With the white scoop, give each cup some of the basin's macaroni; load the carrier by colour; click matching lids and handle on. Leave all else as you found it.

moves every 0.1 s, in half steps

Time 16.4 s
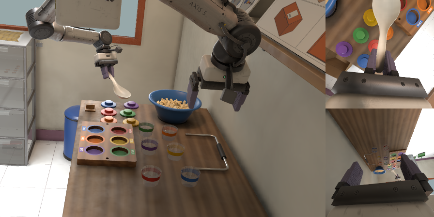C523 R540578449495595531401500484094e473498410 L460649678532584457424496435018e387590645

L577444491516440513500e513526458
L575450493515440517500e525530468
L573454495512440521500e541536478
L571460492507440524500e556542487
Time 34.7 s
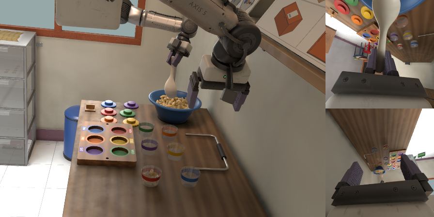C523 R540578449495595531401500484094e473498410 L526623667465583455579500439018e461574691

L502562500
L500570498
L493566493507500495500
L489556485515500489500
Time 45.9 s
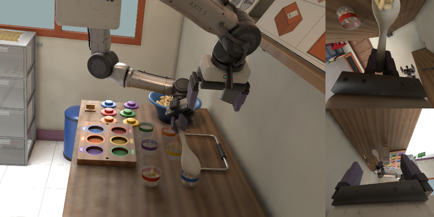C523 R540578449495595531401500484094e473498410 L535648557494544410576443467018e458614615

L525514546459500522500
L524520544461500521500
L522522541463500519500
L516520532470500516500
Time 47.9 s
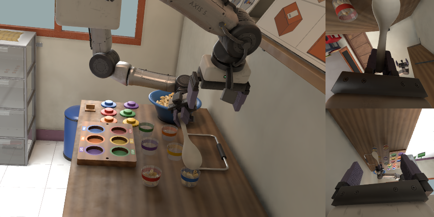C523 R540578448495595531401500484094e473498410 L535641562496542409578444471018e459614618

L479470563520486494500
L480476576515484495500
L482478576513484497500
L484480578515484497500
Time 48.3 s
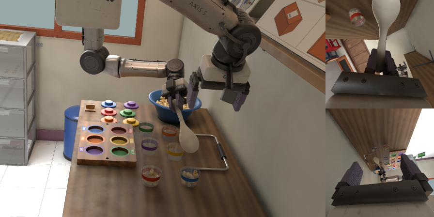C523 R540578449495595531401500484094e473498410 L531636576507551415579445473018e448614627

L484480578515484497500
L484482576513484499500
L486482577513484499500
L488482577515484497500
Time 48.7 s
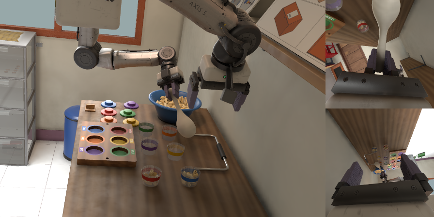C523 R540578449495595531401500484094e473498410 L528632593518560422581446477018e439613636

L488484577515484497500
L487486575515484497500
L489486575513484497500e468488526
L491486576513484497500
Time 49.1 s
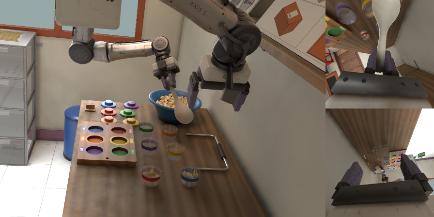C523 R540578449495595531401500484094e473498410 L525629610528568432582447481018e432610644

L492488576515482497500
L494488576515482497500
L496486577514482501500
L500486578511482504500
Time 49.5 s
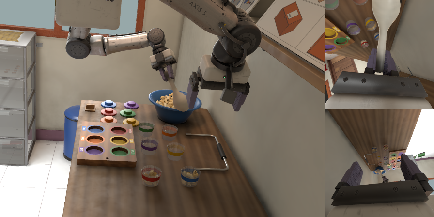C523 R540578449495595531401500484094e473498410 L524625628538575445584448487018e426607650

L518482579505478515500
L539478579496472528500
L555478579492470537500
L558482577489470543500
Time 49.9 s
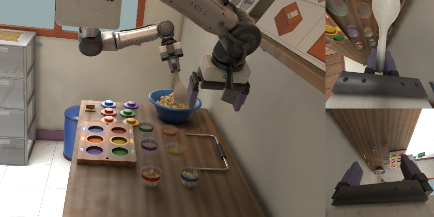C523 R540578449495595531401500484094e473498410 L533621646531581450594468507018e437605658

L557488579487470542500
L557494579486472540500
L545498567489476534500
L531500549493482525500e548470536
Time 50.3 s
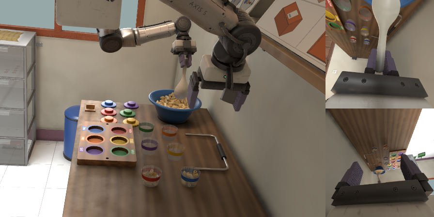C523 R540578449495595531401500484094e473498410 L543620661518583447596497527018e456600665

L515502528497490514500e520476531
hold
hold
L500502498
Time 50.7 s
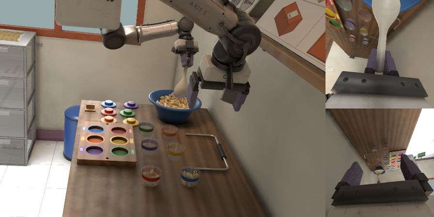C523 R540578449495595531401500484094e473498410 L545620663516583447595501530018e459597669

hold
hold
L500516500
L500538502498500500500
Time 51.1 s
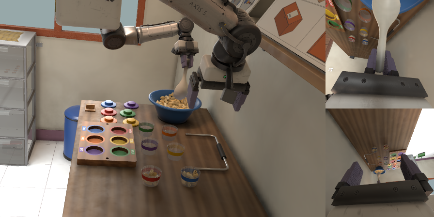C523 R540578449495595531401500484094e473498410 L545623664516583446595501530018e459597669

L498558502496500499500
L498570502
L501568494506500501500
L505556485516500503500
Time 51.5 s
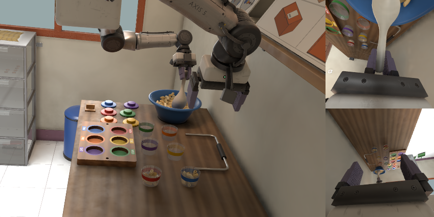C523 R540578449495595531401500484094e473498410 L545637663516584448595501530018e459599666

L508552479523500507500
L507552475527500508500
L507550475533500509500
L507548477536500512500
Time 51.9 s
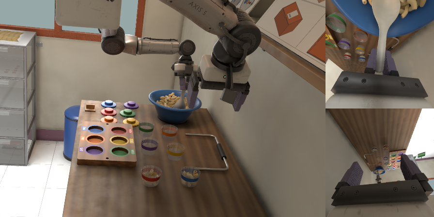C523 R540578449495595531401500484094e473498410 L546646658511593464595500530018e460601662

L506548479540500512500
L506548481542500513500
L502542492536500512500
L499532504529500508500
